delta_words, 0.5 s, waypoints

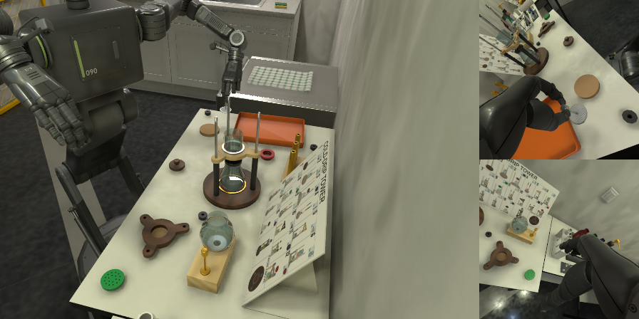R -341 394 590, 0 100 0, 88 0 -47, 96, tips 15 -12 123, 21 106 124, 4 106 125, -13 107 122, -28 104 102. L -21 669 1308, 0 100 0, 20 0 98, 22, tips 22 -39 124, 23 -63 124, 4 -88 126, -10 -40 66, -21 -39 60. Base. Camera 803, 3 61 79, 100 -4 0

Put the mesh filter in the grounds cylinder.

R right 0 tipaway 0 L right 28 up 115 near 151 cw 5 close 15t501493497i499507498m500500500r500500500l499500500 B500500500
